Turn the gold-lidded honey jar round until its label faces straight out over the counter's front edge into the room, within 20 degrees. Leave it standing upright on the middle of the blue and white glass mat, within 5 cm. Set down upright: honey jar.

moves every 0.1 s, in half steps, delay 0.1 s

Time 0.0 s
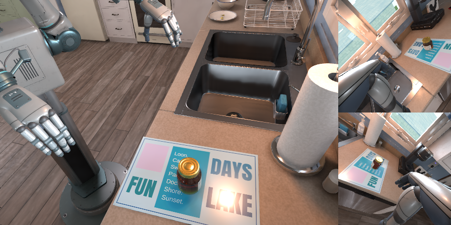C543 R425593335500600500585500447093t515490622i521603619m504605623r487605619l472601598e317534340 L487583427500600500416500554093t515510622i521397619m504395623r487394619l472398598e385517432

hold
L501502498
L503508488505504503500
L508518472512508507500e520502494
L513532454517512511500e533502493
L518544434522516514500e545504488
L520554416526520514500e556508483
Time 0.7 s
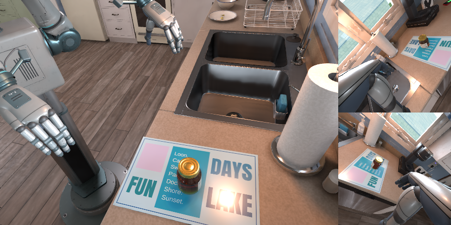C543 R425592336500600500585500447093t515490622i521603619m504605623r487605619l472601598e317534340 L489588420494599510420490559093t515510622i521397619m504395623r487394619l472398598e392518429

L516562399528524513500e564514481
L514568381525526509500e571520481
L512570365520528506500e577526480
L506564355512526503500e579532479
L502558347504524500500e582540483
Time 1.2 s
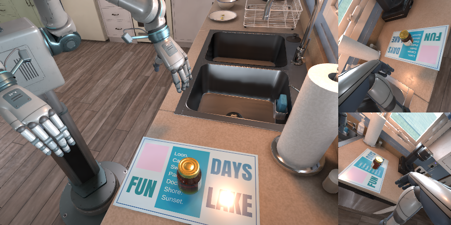C543 R425593335500600500585500447093t515490622i521603619m504605623r487605619l472601598e317534340 L492603393490594533436469570093t515510622i521397619m504395623r487394619l472398598e408522425

L501546345495520497500e580544486
L505528350485514493500e575548490
L509510362477506492500e569548496
L515494382471500494500e559548500
L525482400468494494500e553546503
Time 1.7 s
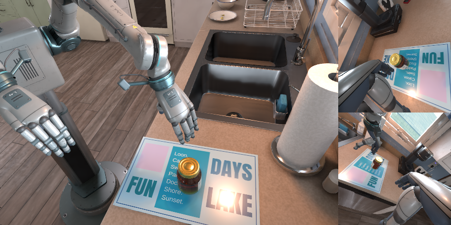C543 R425593335500600500585500447093t515490622i521603619m504605623r487605619l472601598e317534340 L494614353497596529446474580093t515510622i521397619m504395623r487394619l472398598e429535421

L534476424470490495500e545542504
L536474447474488496500e536534506
L535478463479488496500e529528506
L528482478485490498500e520520506
L516490489491494499500
